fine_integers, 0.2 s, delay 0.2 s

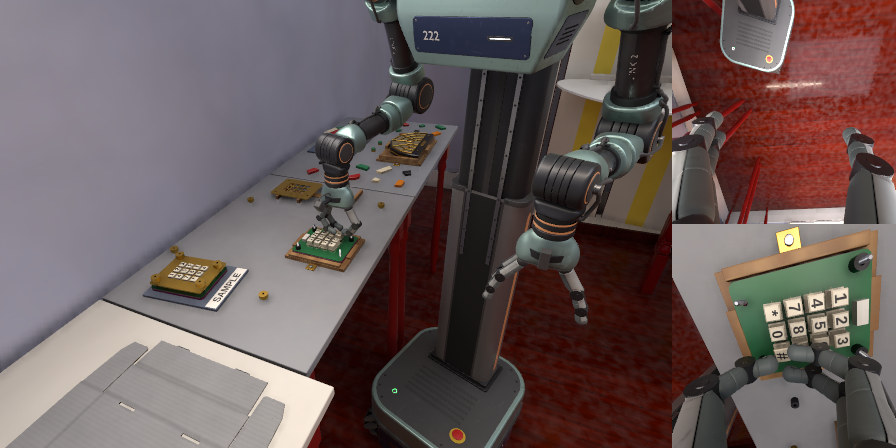R 236 -246 42, 0 0 -100, 15 -99 0, 6, tips 0 -14 130, 12 11 131, -12 6 130. L 262 250 115, 0 0 -100, -21 98 0, 126, tips 0 75 145, 12 -74 147, -12 -74 147. Base. Camera 861 383 621, -59 -61 -53, -69 72 -6
23641,-24557,4210,31297,2429,-8,580,0,-1440,13037,1151,1126,13133,-1152,574,12985,26223,25011,11531,-3349,31236,31,12610,0,7514,14544,1152,-7408,14653,-1151,-7408,14653,0,0,0

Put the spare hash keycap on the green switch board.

23659,-24532,3894,31271,2742,-9,0,0,-1203,12906,1151,662,12879,-1151,564,12991,26223,25016,11529,-3348,31230,50,12610,0,7515,14544,1151,-7410,14652,-1152,-7410,14652,-8,-15,-1
